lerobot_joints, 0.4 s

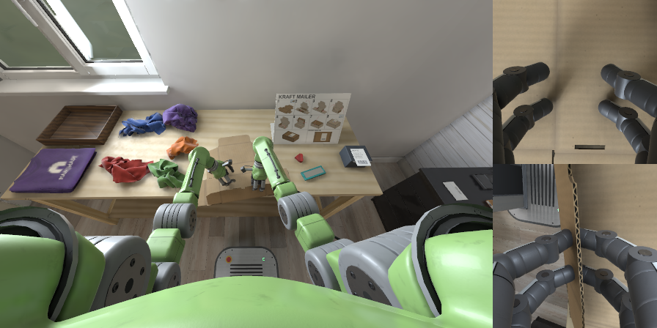R joints -15 4 47 34 58 -131 58, 444 -57 850, -35 8 -93, 94 10 -34, 0, tips 18 -7 143, 18 5 144, -18 6 143, -18 -7 143. L joints 0 -7 60 26 55 -89 28, 522 85 827, 8 -46 -89, -99 -16 0, 44, tips 19 30 146, 18 -30 146, -18 -29 146, -18 31 146. Torso joints 803. Base. Head 0 58. Camera 97 -1 1636, 53 0 -85, -1 -100 0
{"right_j1.pos": -15.0, "right_j2.pos": 4.4, "right_j3.pos": 46.9, "right_j4.pos": 34.2, "right_j5.pos": 57.5, "right_j6.pos": -131.0, "right_j7.pos": 58.4, "right_grip.pos": 0, "right_thumb_x.pos": 18.0, "right_thumb_y.pos": -6.9, "right_thumb_z.pos": 143.3, "right_index_x.pos": 18.4, "right_index_y.pos": 5.4, "right_index_z.pos": 143.5, "right_middle_x.pos": -18.4, "right_middle_y.pos": 6.1, "right_middle_z.pos": 143.2, "right_ring_x.pos": -18.4, "right_ring_y.pos": -6.8, "right_ring_z.pos": 142.7, "left_j1.pos": 0.4, "left_j2.pos": -7.5, "left_j3.pos": 59.8, "left_j4.pos": 25.5, "left_j5.pos": 54.7, "left_j6.pos": -89.5, "left_j7.pos": 28.3, "left_grip.pos": 35, "left_thumb_x.pos": 18.5, "left_thumb_y.pos": 29.7, "left_thumb_z.pos": 146.2, "left_index_x.pos": 18.4, "left_index_y.pos": -29.9, "left_index_z.pos": 146.5, "left_middle_x.pos": -18.4, "left_middle_y.pos": -28.5, "left_middle_z.pos": 146.5, "left_ring_x.pos": -18.4, "left_ring_y.pos": 31.1, "left_ring_z.pos": 146.4, "t1.pos": 803.1, "forward.pos": 0.0, "left.pos": 0.0, "turn_left.pos": 0.0, "pan.pos": -0.5, "tilt.pos": 58.0}

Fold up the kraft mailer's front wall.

{"right_j1.pos": -17.1, "right_j2.pos": -25.9, "right_j3.pos": 54.9, "right_j4.pos": 66.7, "right_j5.pos": 45.0, "right_j6.pos": -113.8, "right_j7.pos": 47.5, "right_grip.pos": 0, "right_thumb_x.pos": 18.1, "right_thumb_y.pos": 18.0, "right_thumb_z.pos": 127.4, "right_index_x.pos": 18.4, "right_index_y.pos": -29.5, "right_index_z.pos": 116.5, "right_middle_x.pos": -18.4, "right_middle_y.pos": -27.9, "right_middle_z.pos": 117.2, "right_ring_x.pos": -18.4, "right_ring_y.pos": 29.2, "right_ring_z.pos": 117.7, "left_j1.pos": 0.5, "left_j2.pos": -6.8, "left_j3.pos": 57.6, "left_j4.pos": 25.2, "left_j5.pos": 54.5, "left_j6.pos": -87.7, "left_j7.pos": 26.2, "left_grip.pos": 35, "left_thumb_x.pos": 18.6, "left_thumb_y.pos": 29.7, "left_thumb_z.pos": 146.2, "left_index_x.pos": 18.4, "left_index_y.pos": -30.1, "left_index_z.pos": 146.5, "left_middle_x.pos": -18.4, "left_middle_y.pos": -34.3, "left_middle_z.pos": 147.7, "left_ring_x.pos": -18.4, "left_ring_y.pos": 29.7, "left_ring_z.pos": 148.2, "t1.pos": 801.7, "forward.pos": 0.0, "left.pos": 0.0, "turn_left.pos": 0.0, "pan.pos": -0.5, "tilt.pos": 58.0}
